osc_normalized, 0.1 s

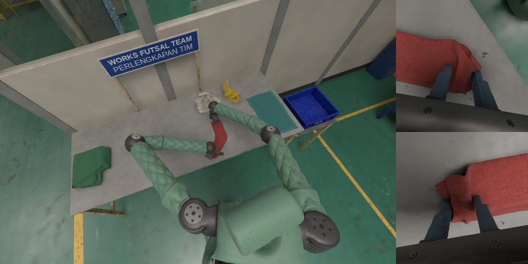R 869 220 815, -11 -5 -99, -88 -46 12, 36. L 555 219 815, 11 -6 -99, -89 45 -13, 32. Base. Camera 71 156 2160, 45 14 -88, 12 -99 -9

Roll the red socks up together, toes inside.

[-0.012, -0.005, 0.001, -0.012, 0.015, 0.001, 0.99, 0.010, -0.004, 0.000, -0.007, -0.012, -0.001, 0.99, 0.000, 0.000, 0.000]
